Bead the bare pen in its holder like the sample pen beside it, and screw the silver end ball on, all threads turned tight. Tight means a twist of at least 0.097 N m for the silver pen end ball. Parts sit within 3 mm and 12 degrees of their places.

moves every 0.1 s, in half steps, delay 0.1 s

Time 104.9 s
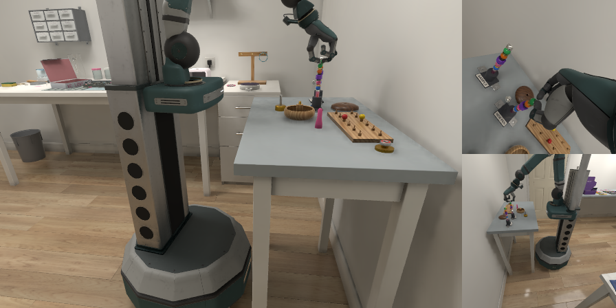C523 R577520487500600493600500509000t517534605i519554605m507544564e473421484

Ri500498502
Rt500504501i500498501
Rt500504500i500500501
Rt500501499i500499499
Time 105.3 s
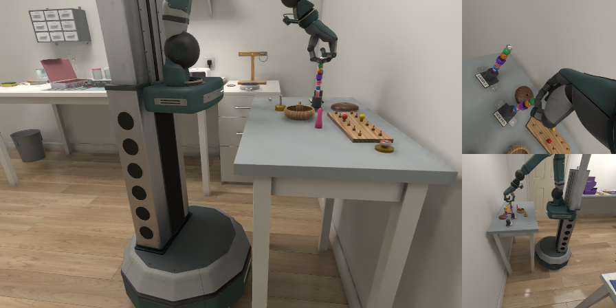C523 R577520487501600493600500509000t517538606i519552608m507543573e473421484

Ri500498499m500500498
Rt501501499i501496498m500500497
Rm500500497
Ri500498499m500500497
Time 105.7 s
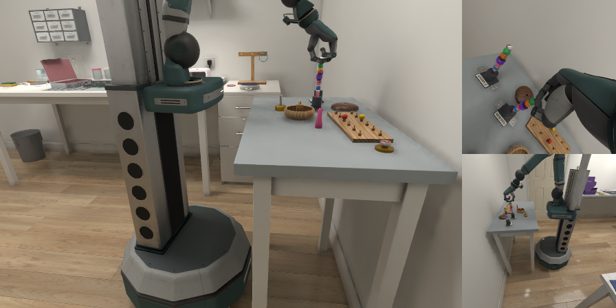C523 R577520487501600493600500509000t517539606i519551607m507543572e473421484

hold
hold
Rm500500499
hold
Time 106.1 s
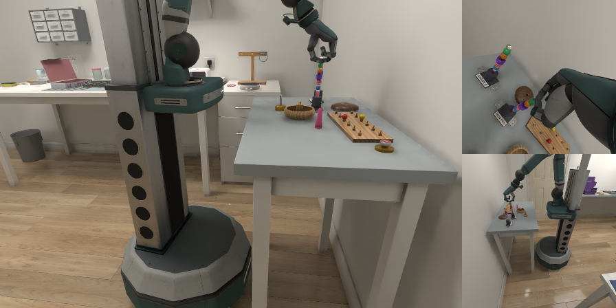C523 R577520487501600493600500509000t518538606i519551607m507543569e473421484

hold
hold
hold
hold
